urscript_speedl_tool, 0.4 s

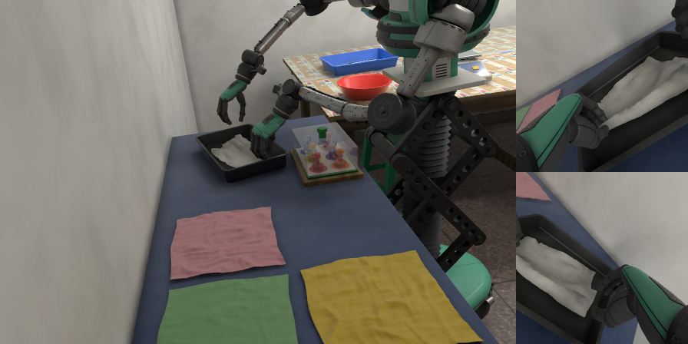R -142 513 1476, 0 100 -6, -90 -2 -44, 30, tips 15 25 124, 21 70 125, 4 70 125, -13 70 122, -28 72 109. L -44 564 1272, -5 100 7, 94 2 35, 2, tips 16 -42 122, 21 -61 125, 4 -59 125, -12 -58 122, -28 -60 109. Base. Camera 608, -5 44 90, 99 11 0

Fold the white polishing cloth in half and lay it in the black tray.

speedl(in_tool([0.000, 0.000, 0.000, 0.00, 0.00, 0.00]), a=5) # right
rq_move(175) # right
set_thumb([0.000, 0.000, 0.000]) # right
set_index([0.000, 0.000, 0.000]) # right
set_middle([0.000, 0.000, 0.000]) # right
set_ring([0.000, 0.000, 0.000]) # right
set_little([0.000, 0.000, 0.000]) # right
speedl(in_tool([0.000, 0.000, 0.000, 0.00, 0.00, 0.00]), a=5) # left
rq_move(160) # left
set_thumb([-0.001, 0.031, 0.002]) # left
set_index([0.000, -0.018, 0.003]) # left
set_middle([0.000, -0.018, 0.002]) # left
set_ring([0.000, -0.020, -0.001]) # left
set_little([-0.001, -0.026, -0.003]) # left
set_base([0.000, 0.000, 0.000])
